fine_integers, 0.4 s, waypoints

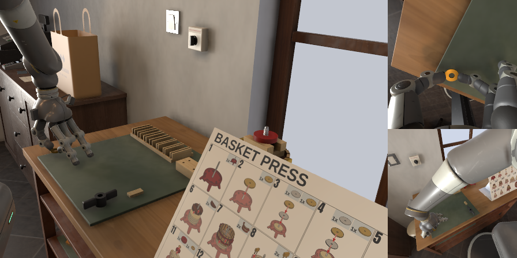R 196 551 832, 1 0 -100, 75 -66 1, 24, tips 0 -26 158, 30 108 170, 0 21 160, -30 109 169. Base. Camera 345 -508 1316, 25 89 -38, 97 -26 3
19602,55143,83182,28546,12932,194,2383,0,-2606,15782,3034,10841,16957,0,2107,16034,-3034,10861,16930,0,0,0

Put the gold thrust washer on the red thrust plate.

26477,50803,87733,28599,12930,153,922,0,-2101,15577,3034,10132,17371,0,1251,15657,-3034,9955,17485,-1,0,2
